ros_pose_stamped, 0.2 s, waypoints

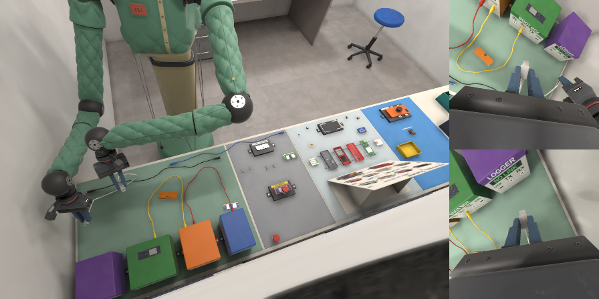R 902 -273 990, 40 12 -91, 2 -99 -13, 16. L 795 -117 1085, 50 15 -85, 54 -82 17, 16. Base. Camera 1122 243 1949, -49 6 -87, 4 100 5
right_pose: {position: {x: 0.9021, y: -0.2727, z: 0.9898}, orientation: {x: -0.977, y: 0.004, z: -0.204, w: 0.064}}
right_gripper: {position: 0.0158}
left_pose: {position: {x: 0.7954, y: -0.1171, z: 1.0851}, orientation: {x: 0.915, y: 0.297, z: 0.272, w: 0.004}}
left_gripper: {position: 0.0158}
base: {forward: 0.0000, left: 0.0000, turn_left: 0.000}

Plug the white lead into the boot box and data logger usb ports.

right_pose: {position: {x: 0.9185, y: -0.2679, z: 0.9636}, orientation: {x: -0.976, y: -0.043, z: -0.205, w: 0.053}}
right_gripper: {position: 0.0002}
left_pose: {position: {x: 0.8259, y: -0.1297, z: 1.0554}, orientation: {x: 0.930, y: 0.257, z: 0.262, w: -0.001}}
left_gripper: {position: 0.0002}
base: {forward: 0.0000, left: -0.0001, turn_left: 0.000}
